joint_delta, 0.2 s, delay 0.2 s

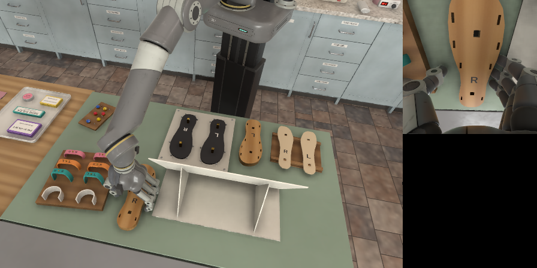R joints -1 84 7 46 -24 59 -120, 770 53 23, -1 0 -100, -38 93 1, 92, tips 0 -60 176, 30 61 178, 0 55 178, -30 58 178. Torso joints 958. Base. Camera 1043 448 847, -58 -33 -75, -54 84 6

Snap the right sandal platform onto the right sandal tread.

R500501500499499501500493t500504500i500501500m500498500r500493500 B500500500
